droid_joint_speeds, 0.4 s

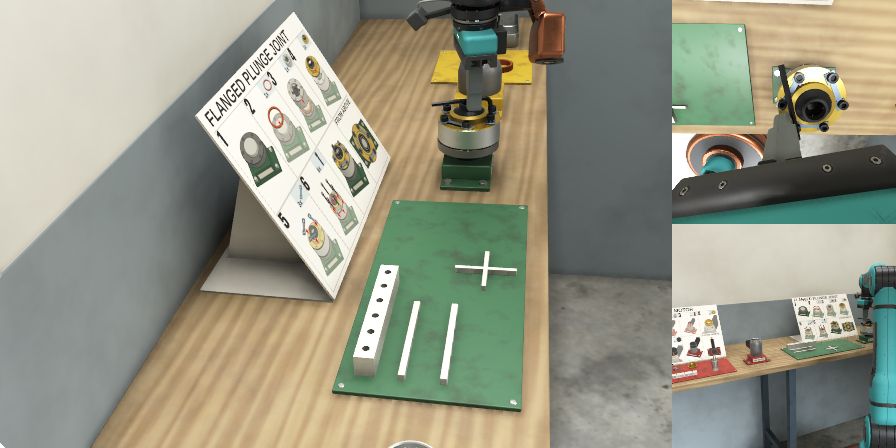R joints 41 11 88 0 81 132, 603 -465 945, -1 0 -100, 13 -99 0, 0. Camera 654 687 1427, 13 -85 -51, -99 -11 -8

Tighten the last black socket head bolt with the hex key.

[0.16, -0.02, 0.03, 0.00, -0.02, -0.11, 1.00]
